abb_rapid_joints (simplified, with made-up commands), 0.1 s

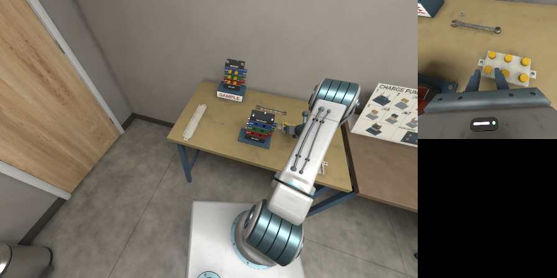R joints 29 60 -10 95 115 35 39, 645 -307 60, 71 3 -71, 4 -100 -1, 33. Torso joints 605. Base. Camera -3 153 808, 59 2 -80, 3 -100 0
MoveAbsJ [28.9,59.8,-10.1,95.4,115.1,35.3,39.4], v10, fine, tool0;
g_MoveTo 32.6;
Set_torso [605.4];
Set_base [0.0,0.0,0.0];

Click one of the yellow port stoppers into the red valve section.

MoveAbsJ [28.5,63.1,-9.5,91.4,115.7,34.3,39.9], v200, fine, tool0;
